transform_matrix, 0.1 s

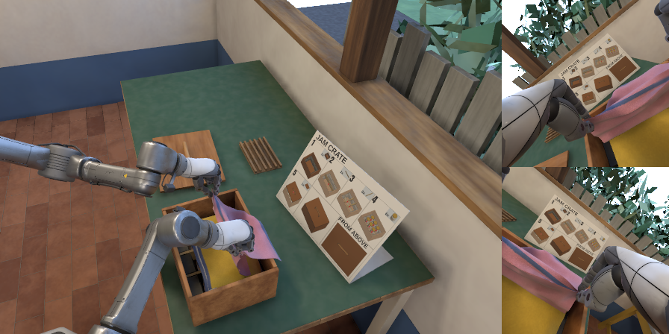R 765 -112 218, 23 0 -97, 97 1 23, 0, tips 15 32 134, 20 46 133, 7 48 68, -11 46 60. L 758 107 222, 23 0 -97, -97 0 -23, 0, tips 16 -37 134, 19 -53 135, 7 -49 68, -11 -47 61. Base. Camera 557 -644 1046, 29 67 -68, 93 -37 2
right matrix: -0.006 0.974 0.225 0.765 1.000 0.006 0.000 -0.112 -0.002 0.225 -0.974 0.218; gripper: 0.000; thumb: 0.015 0.032 0.134; index: 0.020 0.046 0.133; middle: 0.007 0.048 0.068; ring: -0.011 0.046 0.060
left matrix: 0.001 -0.973 0.230 0.758 -1.000 -0.001 0.002 0.107 -0.002 -0.230 -0.973 0.222; gripper: 0.000; thumb: 0.016 -0.037 0.134; index: 0.019 -0.053 0.135; middle: 0.007 -0.049 0.068; ring: -0.011 -0.047 0.061
base: 0.000 0.000 0.000

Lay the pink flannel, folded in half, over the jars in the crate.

right matrix: -0.006 0.972 0.235 0.753 1.000 0.005 0.005 -0.112 0.003 0.235 -0.972 0.211; thumb: 0.019 0.069 0.118; index: 0.026 0.017 0.113; ring: -0.011 0.046 0.061
left matrix: 0.001 -0.973 0.229 0.746 -1.000 0.000 0.002 0.107 -0.002 -0.229 -0.973 0.215; thumb: 0.021 -0.075 0.116; index: 0.026 -0.017 0.113; ring: -0.011 -0.046 0.061
